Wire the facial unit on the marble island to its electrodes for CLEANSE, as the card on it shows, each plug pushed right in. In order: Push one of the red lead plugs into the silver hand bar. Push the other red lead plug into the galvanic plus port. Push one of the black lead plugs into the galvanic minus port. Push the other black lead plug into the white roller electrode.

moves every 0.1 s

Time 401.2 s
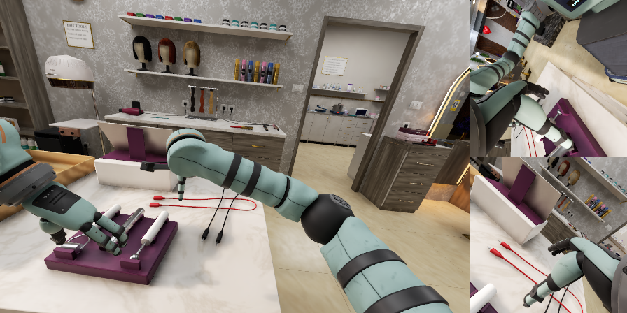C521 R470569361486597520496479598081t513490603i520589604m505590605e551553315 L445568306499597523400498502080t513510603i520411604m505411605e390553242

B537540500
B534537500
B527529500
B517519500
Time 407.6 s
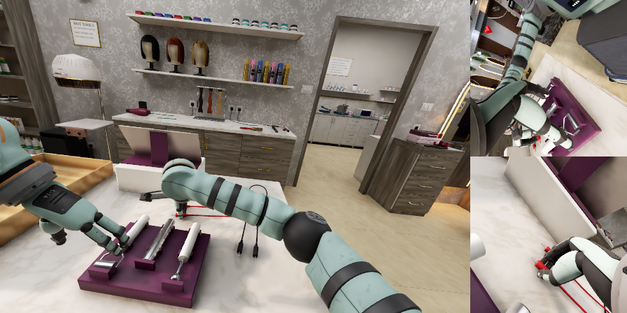C521 R468596361500600500488500599007t513528604i520548605m505548605e542563315 L446568306499597523400498502080t513510603i520411604m505411605e388553243

R502496499 Lt500495501i500508501m500506500
R501491499 Lt500489501i500514501m500511500
R501486499500498500500 Lt500489501i500514501m500512500
R501484498500496500500 Lt500488500i500511500m500512500
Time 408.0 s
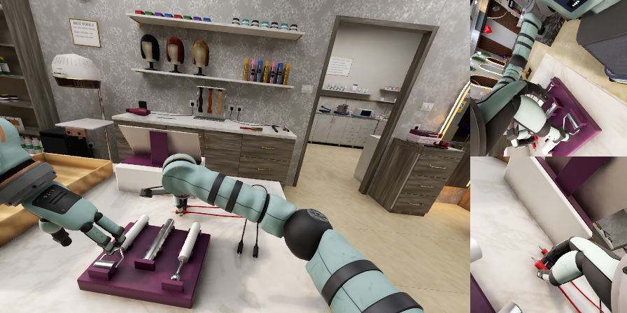C521 R468592361500600500486500599007t513528604i520549605m505548605e542562314 L446568305499597523400498502064t513500605i520425606m505422605e388553242

R501484497500492500500 Lt500489500i500511500m500512500
R500486497500489500500 Lt500488500i500505500m500511500
R500491497501486500500 Lt500495500i500504500m500505500
R501495496500484500500 Lt500496500i500503500m500504500
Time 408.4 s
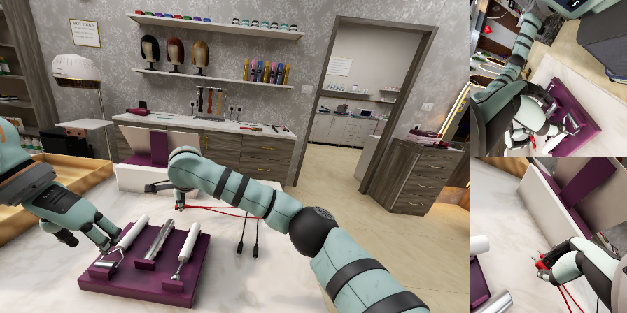C521 R467588360500600500468500595007t513528604i520549605m505548605e544560315 L446568306499597523400498502044t513489605i520433606m505433605e388553242

R501496496500483500500 Lt500497500
R500496497500482500500 Lt501480496i499511498m500510497
R500496496500482500500 Lt500499500i500501500m500501500
R500496496500482501500 Lt500503500i500498500
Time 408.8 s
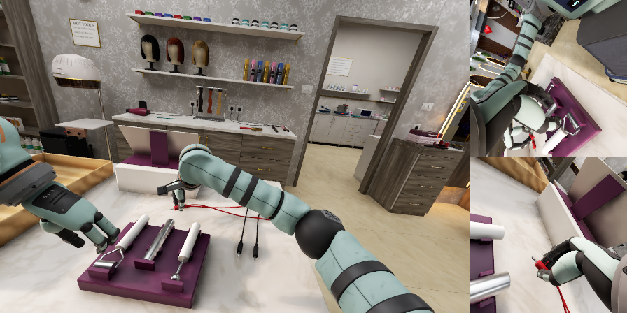C521 R467587359500600500443500582007t513528604i520549605m505548605e548562315 L446568306499597523400498502029t513480604i519439605m505438604e388553242

R500496496500482501500
R501496496500483500500
R500496496500483500500
R500496496500482500500
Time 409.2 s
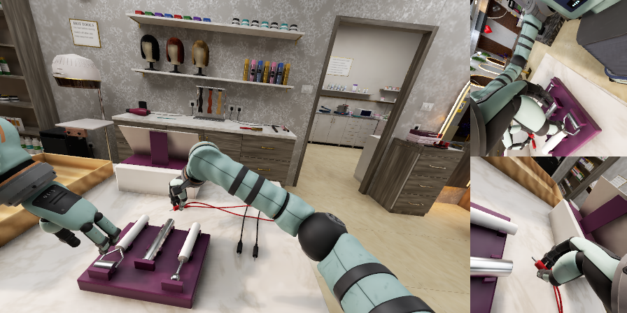C521 R467586358500600500423500564007t514528604i520549605m505548605e550564316 L446568306499597523400498502038t513486604i520435605m505435605e388553242

R500496496500482500500 L503500502499500500500
R500496496500483500500 L507502507497499500500
R500497496500483500500 L513505514495499499500
R501497497500482500500 L518508522494499499500
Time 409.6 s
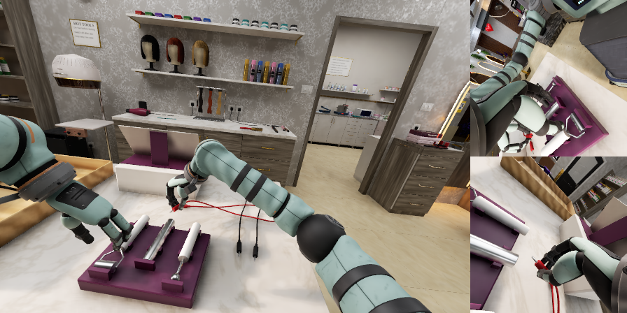C521 R467585356500600500409500541007t514528604i520549605m505548605e550565316 L450570310500599517400499501039t513486604i520435605m505435605e391553247

R501496497500482500500 L524511529493499499500
R500496496500483500500 L528513533493500499500
R500496496500485500500 L527512531493501500500
R501497496500487500500 L522510525494501501500
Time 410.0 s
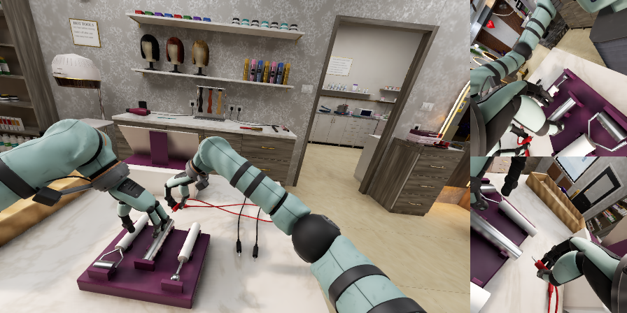C522 R466584355500600500402500517007t514528604i520549605m505548605e547565315 L461576324500600505400500502039t513486604i520435605m505435605e406553260

R500497496500491500500 L515506517495501501500
R500497497500494500500 L510503510496500500500
R500497498 L505501504498500500500
hold
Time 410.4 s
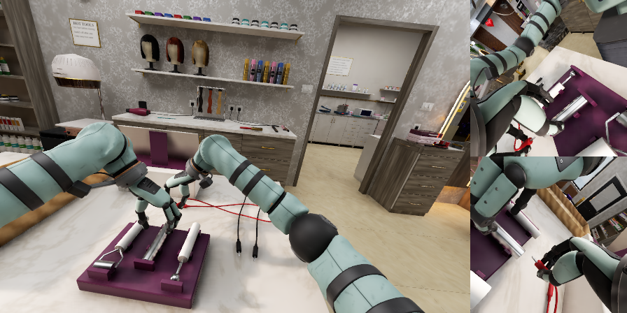C521 R466583355500600500400500510007t514528604i520549605m505548605e545564315 L464578328500600499400500503039t513486604i520435605m505435605e416552266

hold
hold
R500502497501498500500 L500503499501499500500
R500505496502496499500 L501508499
R500506495501495499500 L501513498500499500500
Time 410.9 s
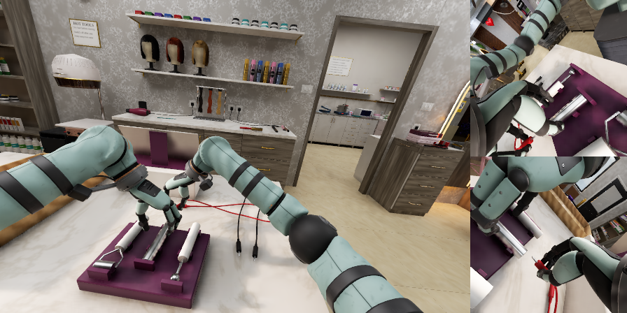C521 R466585354500600501400500507007t514528604i520549605m505548605e545565315 L464580328500600500400500502039t513486604i520435605m505435605e415554266

R500506494501495500500 L501515498500498500500
R500503494 L500514499
R501500494 L500512498
L500511498
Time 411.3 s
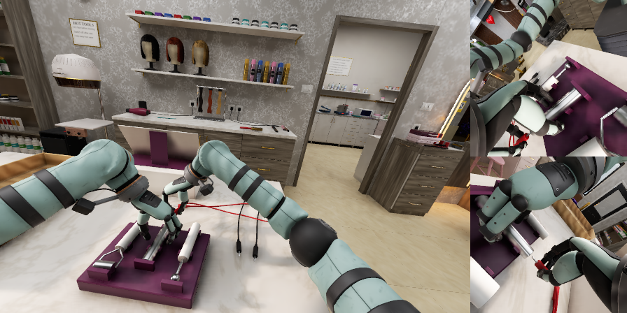C521 R466587352500600502400500502007t514528604i520549605m505548605e546567315 L464587328500600500400500500039t513486604i520435605m505435605e414558265

L500508499
L501506499
L500507499
Li501499500
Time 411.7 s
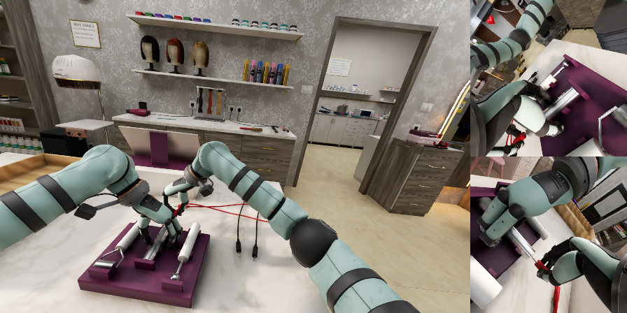C521 R466587353500600502400500502007t514528604i520549605m505548605e546568315 L464589329500600501400500500038t512487604i519436605m505436605e414560266

Li501498500m500498500
Lt500499501
L499507499t500498501i501498501m500497501
Li501498501
hold
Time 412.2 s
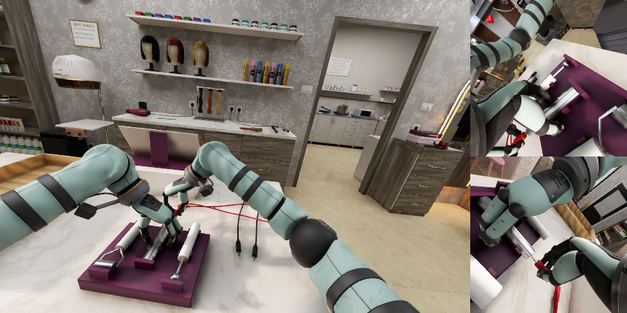C521 R466587353500600502400500502007t514528604i520549605m505548605e546568315 L464589329500600500400500500039t513487605i520436605m505435605e414559266

R499498500 Lm501498501
Li501497501
hold
R500499500
Lt500499500
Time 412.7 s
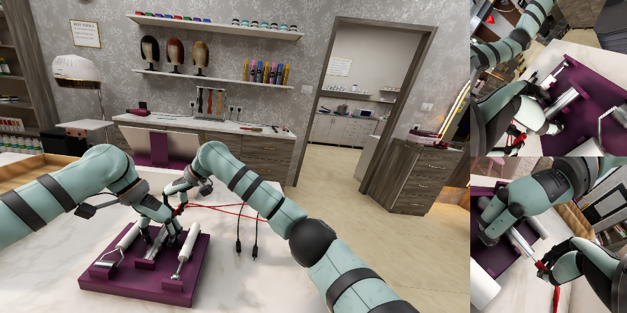C521 R466587353500600502400500502007t514528604i520549605m505548605e546567315 L464588329500600500400500500038t513486605i520436606m506435605e414560266

Li501497500
R500498499
R500498498
R501498497 Li501496500
R501498496
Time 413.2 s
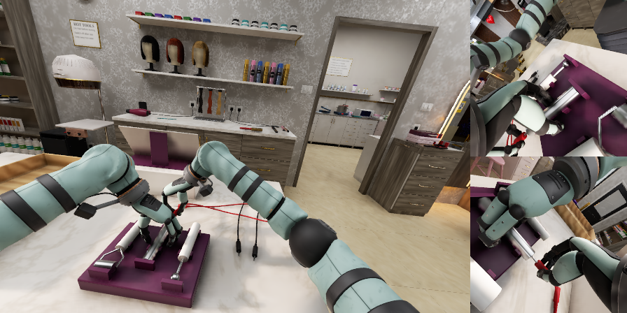C521 R466587352500600502400500502007t514528604i520549605m505548605e546568315 L464588329500600501400500500039t513487605i520436605m506435605e414560266

R500498495
R500499495 Li501497500
R500499496 Lt500499499m500498500
Lm500498501
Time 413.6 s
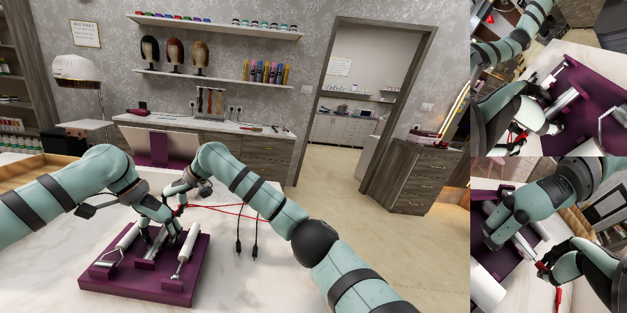C521 R466587351500600503400500502007t513528604i520549605m505548605e547568315 L464588329500600501400500500039t513487605i520435605m506435605e414559266

hold
Lt500498500m499498501
hold
Li500497501
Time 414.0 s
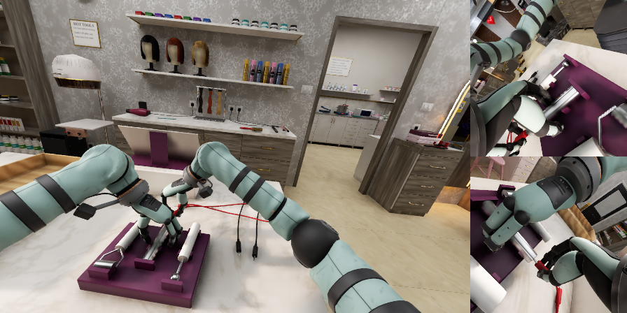C521 R466587350500600503400500502007t513528604i520549605m505548605e547568315 L464589329500600500400500500040t513487604i520435605m505435605e414560266

R499499496
R499499495499499500500
R499499495 Lt501498501i501498501
R500499496 Lm500498501
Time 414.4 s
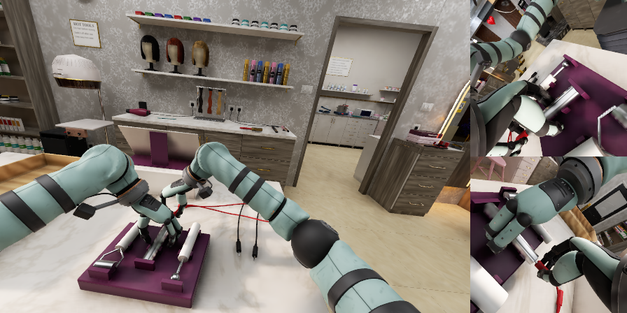C521 R466587349500600502400500502007t513528604i520549605m505548605e547568315 L464588329501600500400501500039t512487604i520434605m505435605e414560266

R500499495
R499499495 Lm500498501
R499499494 Li500498500
R499498494
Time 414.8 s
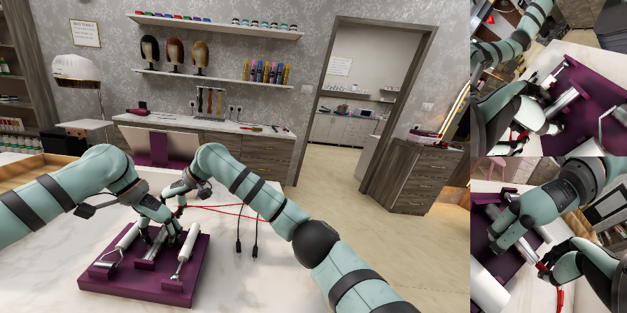C521 R466587348500600502400500502007t511528604i520548605m505548605e548568315 L464588328500600500400500500039t513487605i521435606m505435605e414559266

R499498495 Lt500498500m500498501
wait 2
R499499497t503509497i499495498m500496498 Li499498500
R499499498t501500500i500500501m500499500
R500499500500500500500t500499500i500501500m500501500
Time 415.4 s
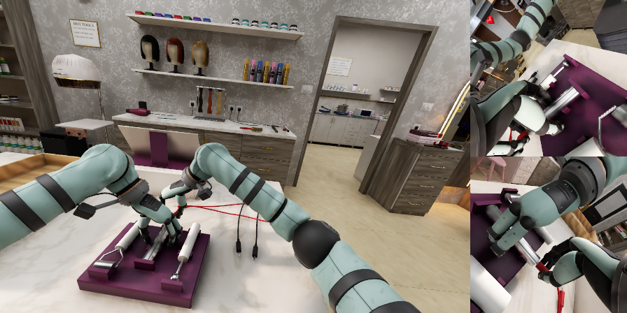C521 R466587348500600502400500502009t510527604i519549605m505548605e548568315 L464588328500600501400500500039t513487605i520435605m505435605e414559266

R501499502500501500500t500499500i500502500m500502500
R501500503499504500500t500499500i500502500m500502500
R500501503498505500500t500498500i500503500m500503500 Lm501499501
R500501502499503501500t500497500i500503500m500503500
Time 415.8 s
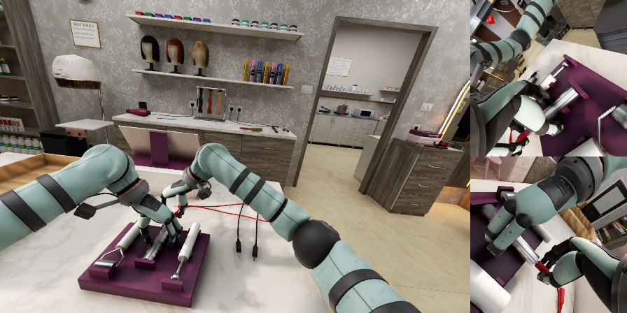C521 R466587350501600500400501506013t511525604i520551606m505551605e548568316 L464588329500600501400500500039t512487605i520435605m505434605e414560266

Lm502499501
R500499500500501500500t501500500i500502500m500502500
Rm500502500
Rt502501500
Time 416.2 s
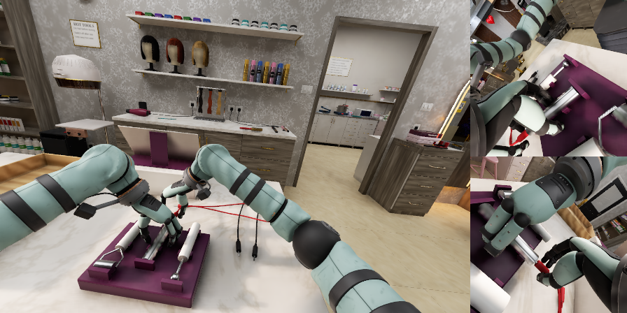C521 R466588350500600500400500508017t511524604i520554606m505554605e548569315 L464588329500600501400500500039t513487605i520434605m505435605e414560266

Rt502503500i500496500m500497500
Rt501505500i500494500m500495500 Li500499501
Ri500494500m500495500 Lt500497500
Rt500499500i500494500m500494500
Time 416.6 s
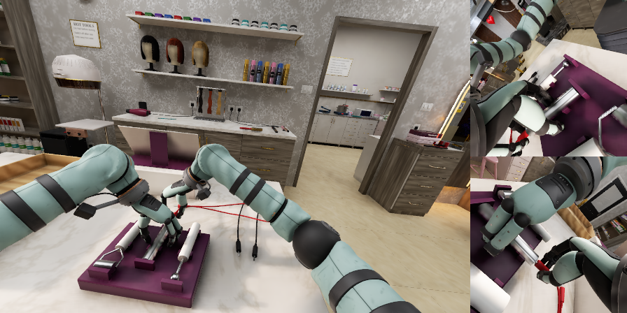C521 R466588350500600500400500508011t512527605i520549606m505550606e548569315 L464588329500600501400500500039t513487605i520435606m506435606e414560266

Ri500499500m500497500
Rt502516495i499492497m500493497 Li501499500
Rt504532486i497486493m499488493
Rt506541477i496481490m498483489
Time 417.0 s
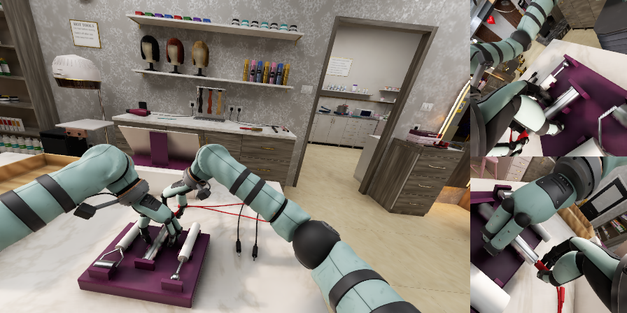C521 R466588350500600500400500508007t513528604i520548605m506548605e548569315 L464588329500600501400500500039t513487605i520435606m506435606e414560266

Rt506538477 Lt500497499m500499500
Rt506538477i496479490m498482489
hold
Ri495479489m497481488 Li501500500
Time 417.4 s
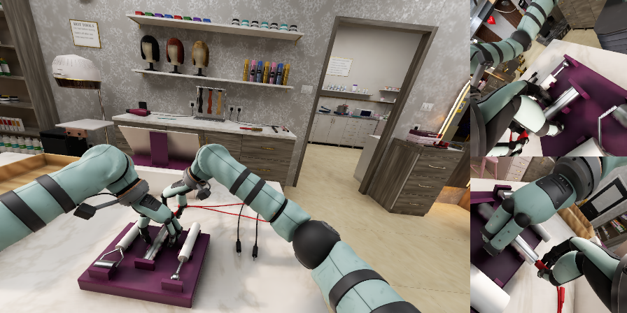C521 R466588350500600500400500508006t513529604i520548606m506548605e548569315 L464588329501600500400501500040t513487604i520434605m506434605e414560266

hold
Rt507537477 Lm499499501
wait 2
Lt501496501m499499501
hold
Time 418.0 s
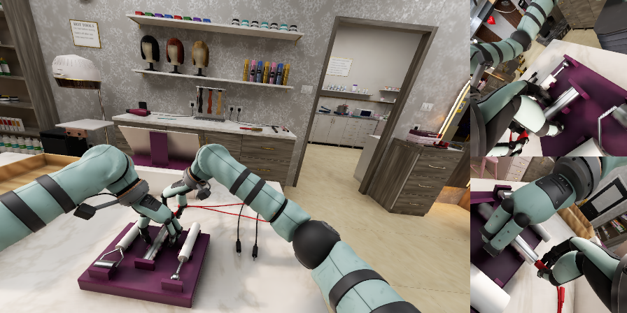C521 R466588350500600500400500508006t513529604i521548606m506548605e548569315 L464589329501600501400501500040t512487604i520434605m505435605e414560266

Rt506537477
Li500501500
Lt501496500
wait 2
R500499497501500500500
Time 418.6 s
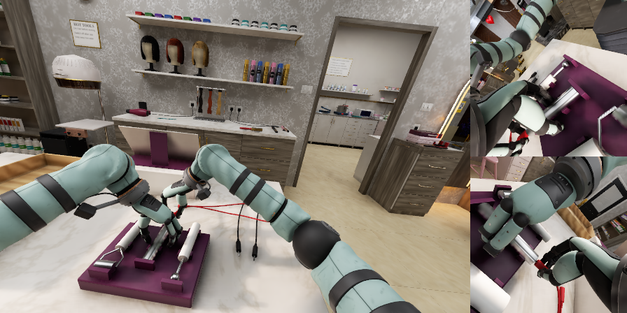C521 R466588350500600500400500508006t513529604i521548606m506548605e548569316 L464588329500600501400500500039t512487605i520435605m505435605e414560266

R500499495502501500500 Lm500500501
R500499494502502500500 L499508500500500500500
R500499493501502500500
R500499492500502500500 L499508499
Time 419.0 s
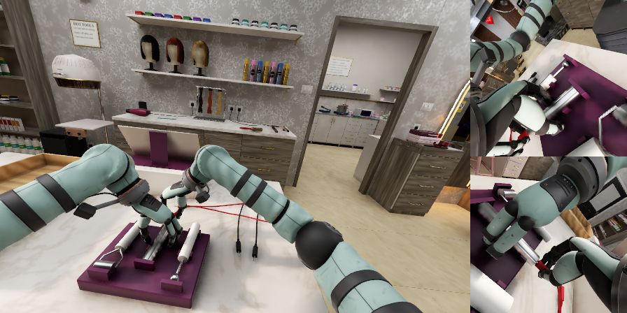C521 R466588349500600503401500511006t511529604i520547606m506548605e550569315 L464588328500600501400500501039t513487605i521435605m506435605e414559266

R500499492500502500500
R500498493 Lt501496499
Li499501500
hold
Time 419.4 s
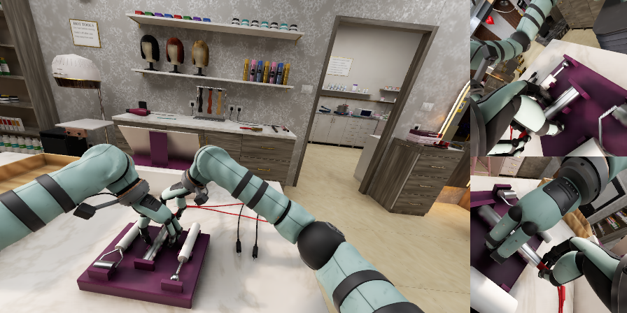C521 R466587348500600504401500513006t511529604i520548606m506548605e551569315 L465588328500600501400500501040t513487604i521435605m506435605e414559265

Lm499499501
L500499498500500500500t501495500
hold
Lt500499500
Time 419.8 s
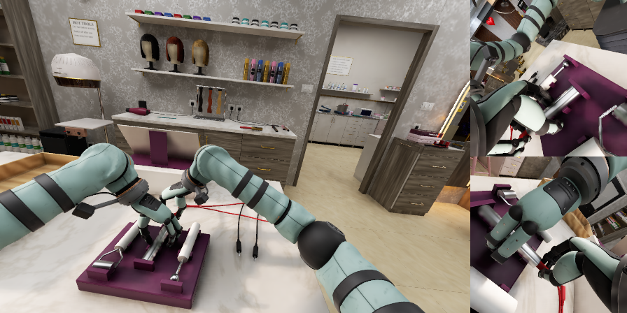C522 R466587347500600503401500513006t512529604i520548606m506548605e551569314 L465588328501600500400501501036t514483604i520435605m505435606e413559265

L500499498t499502500
R500499495 L500498497t499503500
Li500499500m500499500
hold
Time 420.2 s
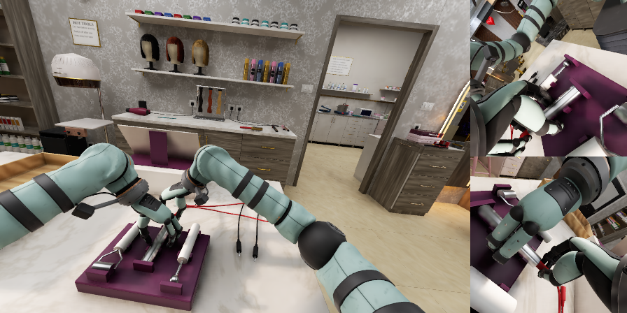C522 R466587347500600503401500513006t512529604i520548606m506548605e551569315 L465588328501600501400501501038t513486604i520435605m505434606e413559265

Lm500500499
hold
Rt506529485i496484493m498485492 Lt500503500i500498500m500499500
R500499499t502511497i499494498m499495498
R500499500t500499500i501500500m499500500
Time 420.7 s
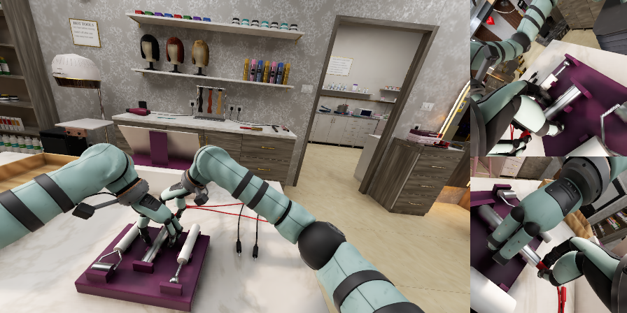C521 R466587347500600503401500513007t513529604i518548606m507548606e551569315 L465588328500600501400500501041t513488604i520433605m505434605e413559265

R500499501i502501500m499501500 L499503499
R501499502t500499500i500502500m500502500 L499507500
R501498503t500499499i500502499m500502499 L499502500500500501500
R500495504t500496499i500506499m500506499 L499497500
